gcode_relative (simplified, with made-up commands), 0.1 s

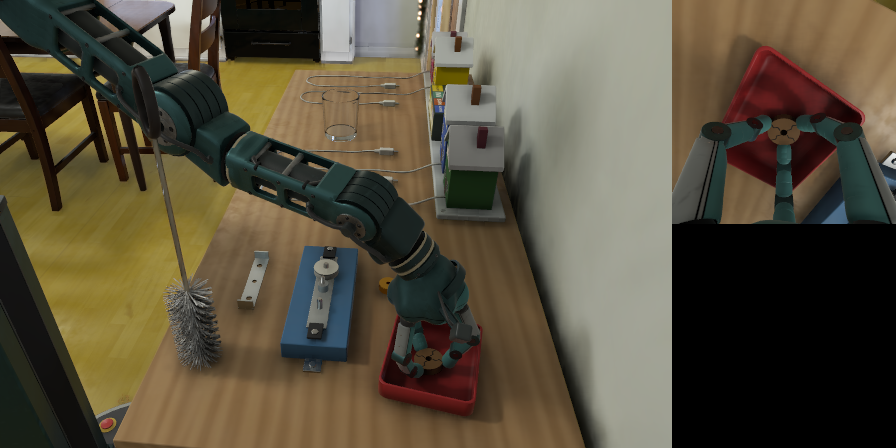R 584 -402 22, 8 -7 -99, -89 44 -10, 34, tips 0 -26 152, 22 13 152, -22 12 152. Base. Camera 359 -867 584, 17 81 -57, 98 -22 -1

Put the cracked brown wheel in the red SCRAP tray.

G91 G1 X0.0 Y0.0 Z0.0 A0.0 B0.0 C0.0 S19.2
